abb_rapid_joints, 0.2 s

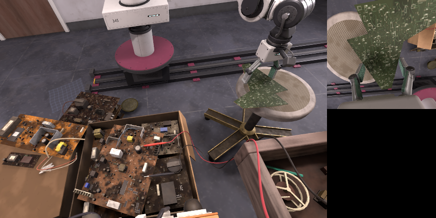R joints -33 62 125 0 90 31, 731 457 525, 1 0 -100, 5 -100 0, 96. Torso joints 26. Base. Camera 1168 49 990, -61 3 -79, 13 99 -7
MoveAbsJ [-33.2,62.4,124.6,-0.4,89.8,30.5], vmax, fine, tool0;
g_MoveTo 96.2;
Set_torso [26.4];
Set_base [0.0,0.0,0.0];

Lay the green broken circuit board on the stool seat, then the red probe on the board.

MoveAbsJ [-37.2,66.1,121.2,-0.2,89.5,34.5], vmax, fine, tool0;
g_MoveTo 86.6;
Set_base [0.0,-0.1,0.0];
